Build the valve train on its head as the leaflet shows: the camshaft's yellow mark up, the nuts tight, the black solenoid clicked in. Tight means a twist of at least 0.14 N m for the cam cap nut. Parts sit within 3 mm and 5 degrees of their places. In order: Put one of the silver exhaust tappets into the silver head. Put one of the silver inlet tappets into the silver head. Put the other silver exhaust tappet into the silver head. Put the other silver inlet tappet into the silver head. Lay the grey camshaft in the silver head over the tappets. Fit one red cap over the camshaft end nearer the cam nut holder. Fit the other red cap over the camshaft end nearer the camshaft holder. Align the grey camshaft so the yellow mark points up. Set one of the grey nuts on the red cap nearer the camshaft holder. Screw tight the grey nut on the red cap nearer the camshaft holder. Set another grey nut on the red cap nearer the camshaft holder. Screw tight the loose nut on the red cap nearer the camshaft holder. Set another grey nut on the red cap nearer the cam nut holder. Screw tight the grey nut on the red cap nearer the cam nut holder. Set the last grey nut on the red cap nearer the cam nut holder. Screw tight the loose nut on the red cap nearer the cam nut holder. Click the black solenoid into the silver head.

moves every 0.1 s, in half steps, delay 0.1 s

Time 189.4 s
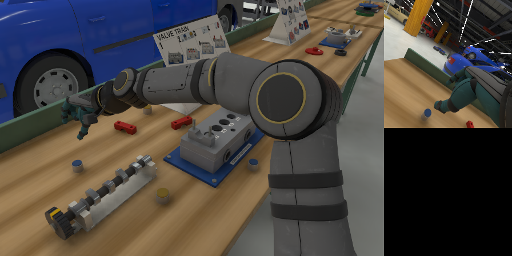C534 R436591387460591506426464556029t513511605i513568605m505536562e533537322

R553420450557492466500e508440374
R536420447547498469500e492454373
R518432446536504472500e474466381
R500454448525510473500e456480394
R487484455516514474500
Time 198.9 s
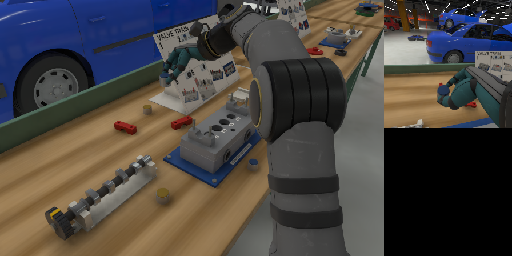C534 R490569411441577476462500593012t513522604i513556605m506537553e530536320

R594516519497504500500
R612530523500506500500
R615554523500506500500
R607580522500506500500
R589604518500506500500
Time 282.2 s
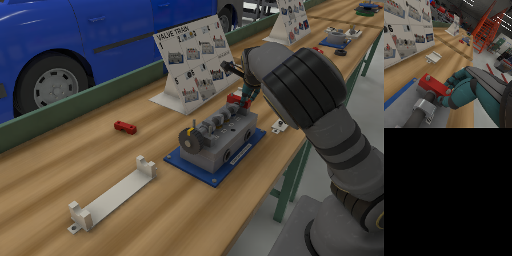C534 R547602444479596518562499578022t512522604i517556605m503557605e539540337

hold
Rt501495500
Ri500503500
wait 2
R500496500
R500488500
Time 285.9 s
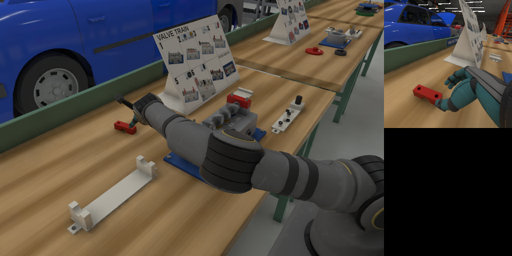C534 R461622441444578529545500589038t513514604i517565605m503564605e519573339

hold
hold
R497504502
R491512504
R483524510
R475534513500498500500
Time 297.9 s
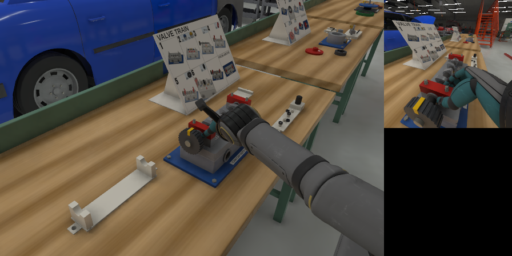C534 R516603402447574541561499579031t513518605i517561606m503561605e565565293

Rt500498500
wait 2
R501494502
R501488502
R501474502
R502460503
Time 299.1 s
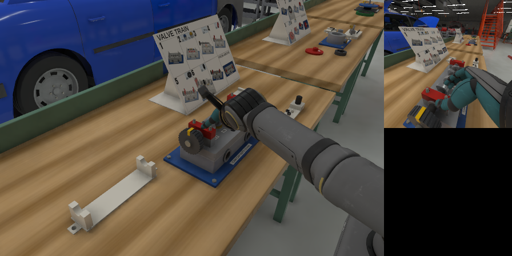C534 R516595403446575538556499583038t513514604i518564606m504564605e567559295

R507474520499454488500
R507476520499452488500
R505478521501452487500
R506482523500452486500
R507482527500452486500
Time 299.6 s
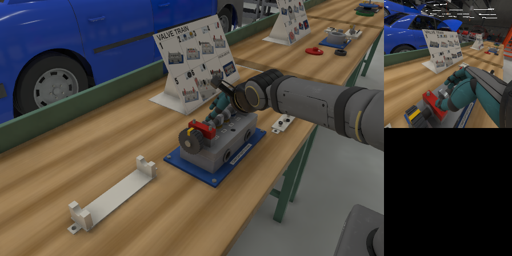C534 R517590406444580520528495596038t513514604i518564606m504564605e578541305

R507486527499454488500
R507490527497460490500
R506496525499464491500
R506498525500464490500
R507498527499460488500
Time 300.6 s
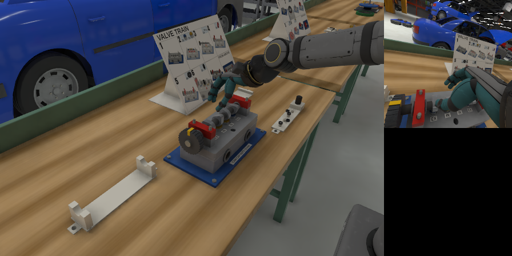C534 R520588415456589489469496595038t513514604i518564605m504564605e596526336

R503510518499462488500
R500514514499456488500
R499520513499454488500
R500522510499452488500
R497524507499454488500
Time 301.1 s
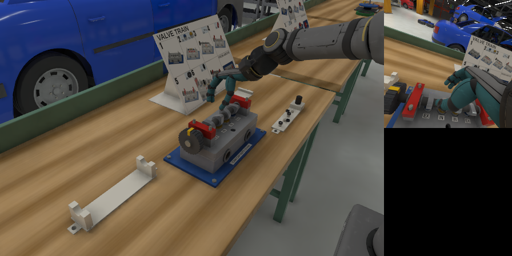C534 R521590418468592478444500583038t513514604i518564605m504564605e590529342

R498524504499456488500
R498522501497462490500
R500516503499472491500
R500510503499482496500
hold
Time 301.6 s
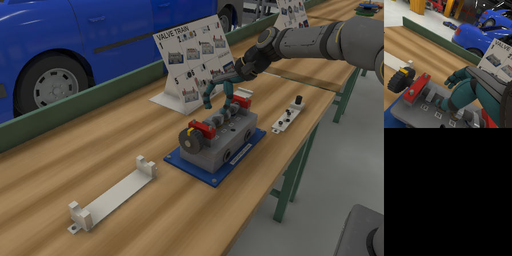C534 R521595419483594470423506564038t513514604i518564605m504564605e584533349

hold
hold
hold
R500510500
R497522500500498500500
R496542501
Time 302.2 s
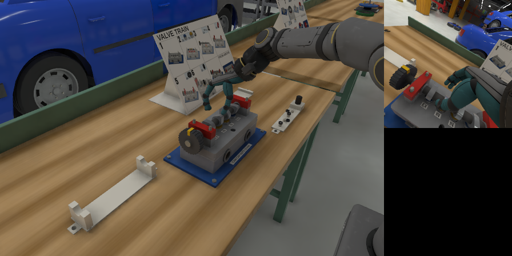C534 R521596419485594469421507560038t513514604i518564606m504564605e583534350

R496556501
R497554500
R500544500
R500526500
hold
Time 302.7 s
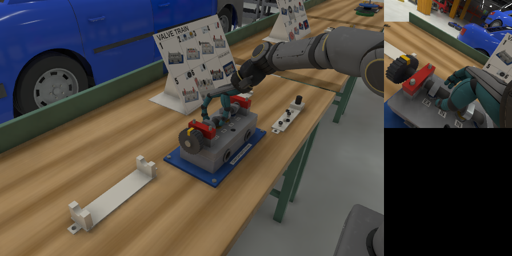C534 R520605419485594469420507560038t513514604i518564606m504564605e581536352

hold
hold
hold
R500502500499498498500t500503500i500498500
Rt500508499i500495499m500498500
Rt500501500i500499500m500499500
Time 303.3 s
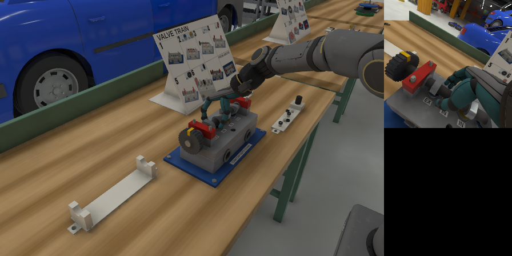C534 R520607418485594469420507559036t513515604i518564605m504564605e581536353

R500500503
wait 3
Rt500502500i500497500m500498500
Rt500508500i500491500m500492500
Rt500512500i500487500m500489500
Rt500511500i500489500m500489500
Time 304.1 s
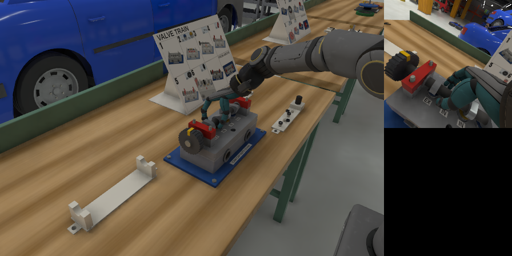C534 R520607419486594469420508559030t513518605i518560606m504561605e581537353

R500500500t500499500m500495500
Ri500498499m500495500
Rt501512496i500491497m500498499
Rt502525491i499485494m500495497
Rt503532487i499480491m500493496
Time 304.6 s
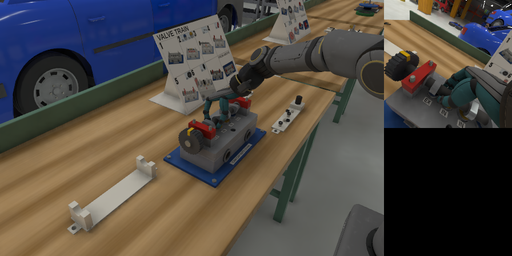C534 R520607419486594469420508559016t513522605i518551606m504550605e581537353

Rt503529488i499480491
Ri500480491
R501494504502500503500i502480491
R502492503505502507500
R501492502507502510500
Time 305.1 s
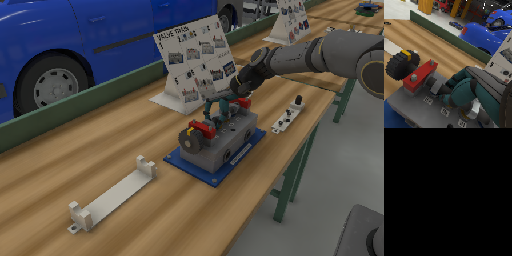C534 R520608418486594469419507559011t512526604i516550605m503549604e581537353

R501490502507502510500
R501490502506502508500
hold
R501492502
hold
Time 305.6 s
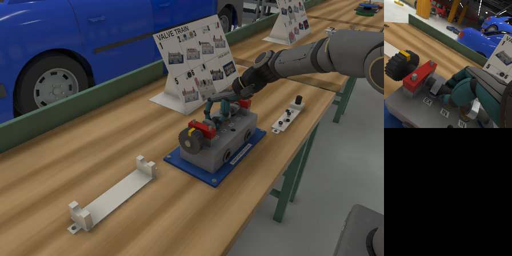C534 R520608418481594473420501560011t512526604i516550605m503549604e583535352

hold
R500498500
hold
hold
hold
R500500500
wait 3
Rt504526489m501495498
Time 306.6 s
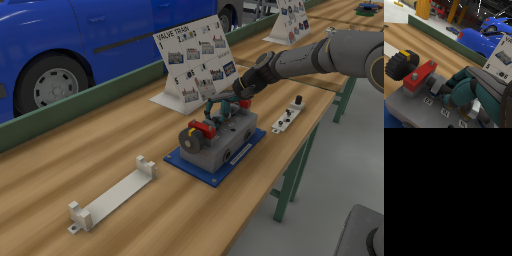C534 R520608418480594473420500560010t512526604i516550605m503549604e583535352

Rt502513496i501491497m500498499
Rt500499500i500501500m500501500
Rt500499500
R500498500t500499500i499502500m500502500
Rt500499500i500502500m500502500
Rt500498500i500503500m500504500
Rt501492500i500509500m500509501
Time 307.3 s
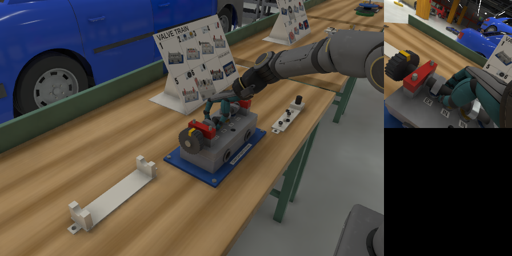C534 R520608418480594473420500560016t511523604i516552605m503551604e583535352

Rt501491500i501510500m500510501
Rt501494500m500508501
hold
Ri501501500m500502500
hold
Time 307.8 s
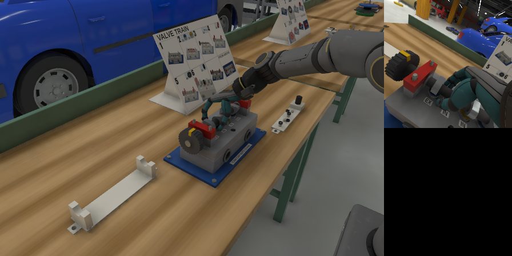C534 R520608418480594473420500560035t512515604i517563605m503562605e583535352

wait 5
R501490504
R502484506497498500500
R502484506
hold
hold
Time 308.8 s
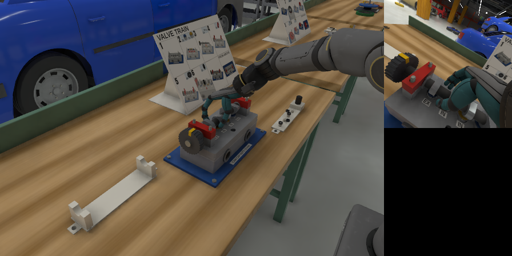C534 R520606419480594472420501560035t512515604i518563605m503563605e583535352

hold
hold
R499504498503500500500
R499506498
R499506498
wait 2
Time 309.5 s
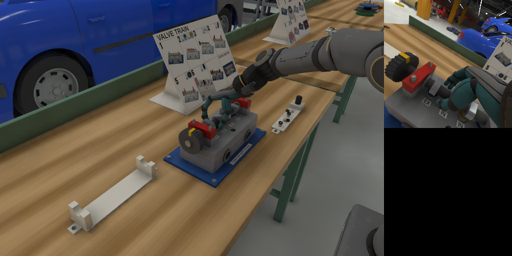C534 R520606419480594473420500559035t512515604i518563605m503563605e583535352

hold
Rt501503500i500497500m500497500
Rt501509500i500491500m500492500
Rt500512500i500488500m500488500
Rt500511500i500489500m500489500
R500500500t500502500i500494500m500495500
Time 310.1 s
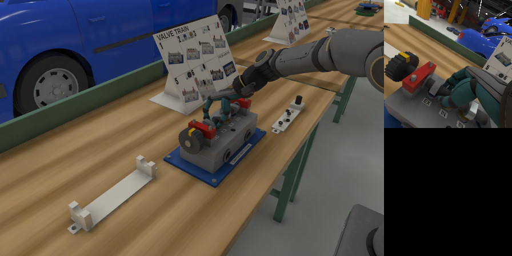C534 R520607419480594473420500559019t513522605i518554606m503554605e583535352

Rt500504499i500496499
Rt502516495i500489496m500496498
Rt503527489i499483492m501493496
Rt503529487i499481491m501492495
Rt503530487i499480491m501491496
hold
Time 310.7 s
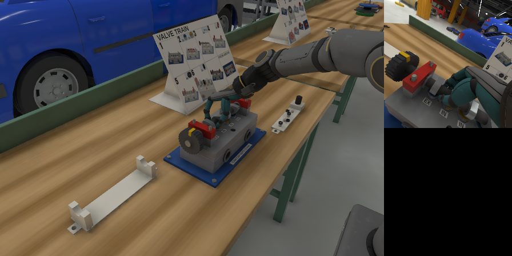C534 R520607418480594473420500559014t513525604i518551605m504550604e583535352

R500496500498500497500
R500496503495500493500
R501496504494500492500
R501494504494500492500
hold
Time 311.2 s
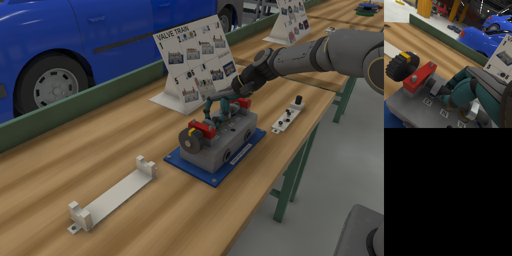C534 R520607418483594471420504559013t511525604i514551605m504550605e582536352

hold
hold
hold
R501500502
hold
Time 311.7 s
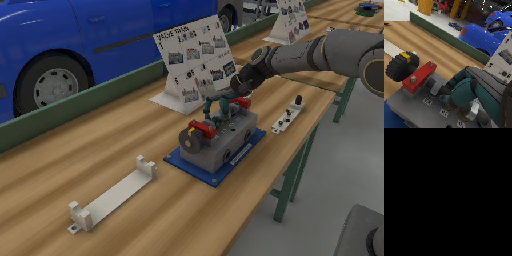C534 R520607418485594469420506559014t511524604i514551605m504550605e581536353

hold
R501498502
R501500502
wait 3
Rt504528488i503480491
Rt502514496i502490497m500496499
Rt500499500i499500500m500500501
Ri499501500m500501500
R500500500t500499500i499502500m500502500
Rt500499500m500502499
Rt500497500i499503500m500503500
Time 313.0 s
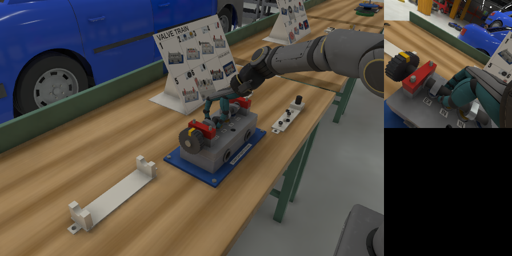C534 R520607418485594470420506559018t512522605i514553605m504552605e581536353

Rt500492500i501509500m500509500
Rt501493500i502509500m500510500
Rt501496500
Ri503503500
hold
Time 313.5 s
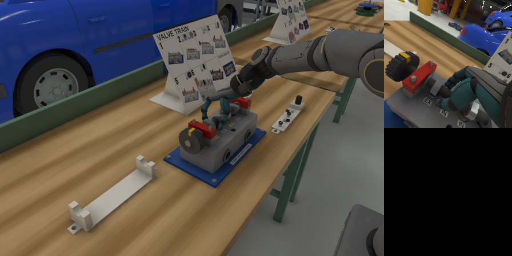C534 R520607418485594469420506559034t512515605i516562605m504563605e581536353

hold
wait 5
R501486502t500499500i500502500m500502500
R501472502
R501452502m500501500
R500440503
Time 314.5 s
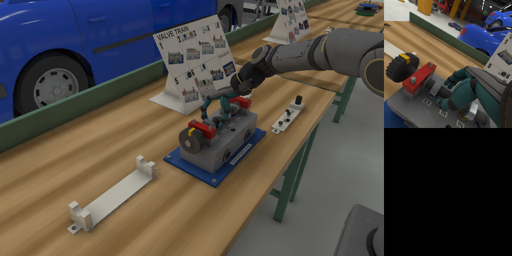C534 R520605418485594469420506559037t512515605i518564605m504565605e582536352

R500442503
R500454500
hold
R501486502
hold
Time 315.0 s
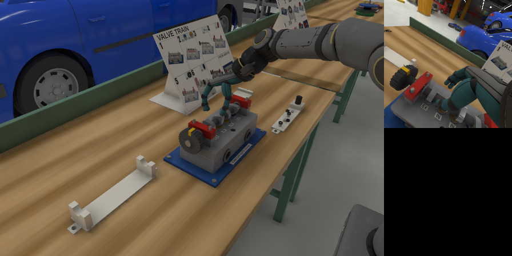C534 R520595418485594469420506559038t512515605i518565605m504565605e584534351

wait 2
R500500500
Rt500499500i500501500
Rt500494501i499507501m500492497
Rt500485501i497516501m500479483
Rt501479499i496521499m501473466
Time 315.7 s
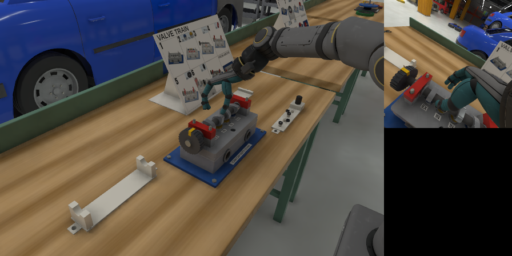C534 R520595419485594469420506559041t512511605i517569606m504560603e584534351

Rt501481498i497517497m502482467
Rm501492477
Ri499504499m500499489
Rm500500494
hold
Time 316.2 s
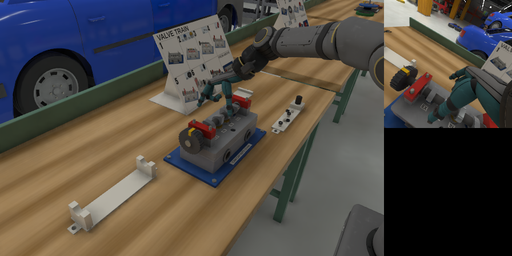C534 R520595419485594469420506559061t513490603i513590604m505537565e584534351

hold
R509500506500502500500t500505501i500495501
R521498512500504497500t500509500i500491498
R542498524502506496500t500512495i500488492
R560498536504508495500t500513488i500490489
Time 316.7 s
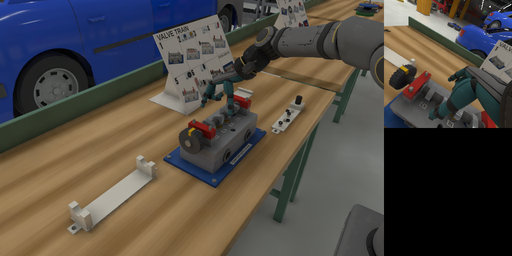C534 R522595420485594470420507560049t513496604i513580605m505537563e584534351

R580500546508514494500t500511487i500491488
R592500552509520491500t500511491i500490493
R589500549510520490500t500511496i500490497
R577498543509518491500t501510498i501491499
R566500537507514493500t501504499
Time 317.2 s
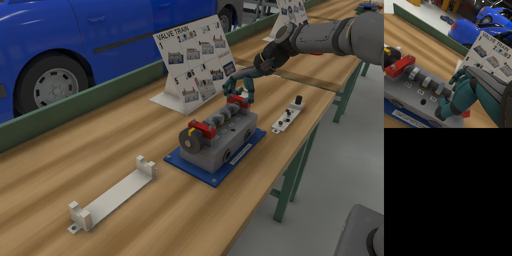C534 R538595429487596476428507569023t513515591i513563592m505537563e588532351

R559500534507512495500t500501500i501495500
R570506539507514493500
R584512548509518491500t500501500i500498500e503500508
R600524557512522489500t501503500e502504513
R610538561512524489500t501504500e500508520
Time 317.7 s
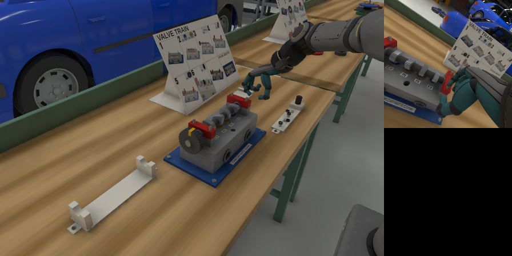C534 R553596438489598483436506577016t514518591i514557592m505537563e591531352

R614554563513524488500t500503499i501496498m500500499
R613564562513526488500t500501500i500499500
R606574559513526488500t500503499i501497499
R598576555513526488500t500501500i500502500
R579578545512522489500i500501500m500500501
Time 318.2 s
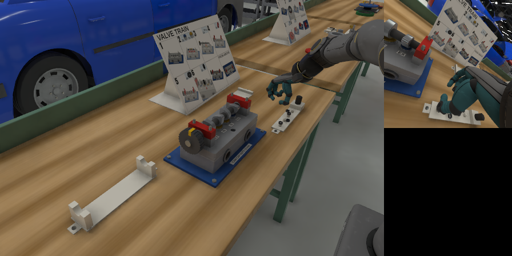C534 R575608450495600493451503587011t514522590i515555591m505537562e591534358

R558576532510518490500
R533564518507514493500
R515548507505510494500
R506528501
hold
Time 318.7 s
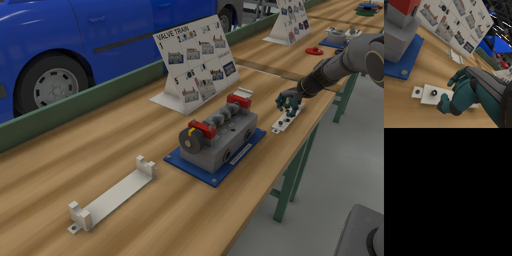C534 R585621456500600499461501592012t514522590i515556591m505537563e590538364

R500504500
hold
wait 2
R497506500
R493516500501498502500
R490532500
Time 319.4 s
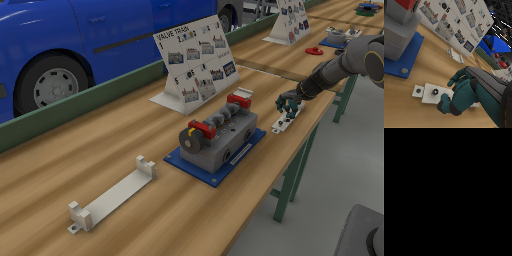C534 R585622456501600500461500592012t514522590i515556591m505537563e590538365

R490542500500496503500
R492542499
R494534499
hold
R497510500
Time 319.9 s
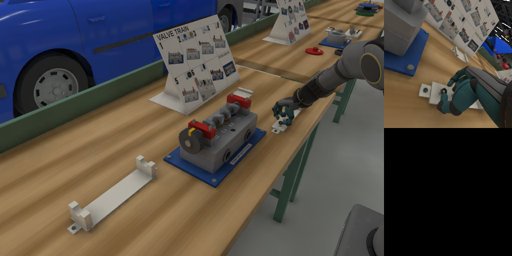C534 R583629456499600500460500591012t514522590i515556591m505537563e590540368

hold
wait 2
Rt500502500i500498500
Rt500505500i500496500
Ri500495500
Ri500495500
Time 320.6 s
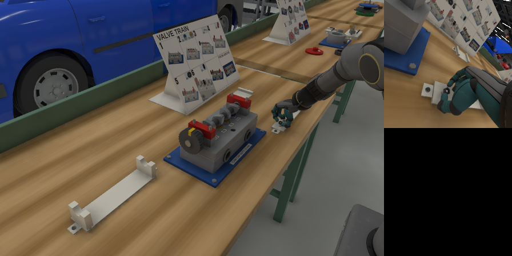C534 R583631456499600500460500591009t514524590i515555591m505537563e590540368

Rt500497500i500495500
Rt500497500i500497500
Rt500500499i500499499m500500499
Rt501505498i501497498m500500497
R500498500t501506498i501496498
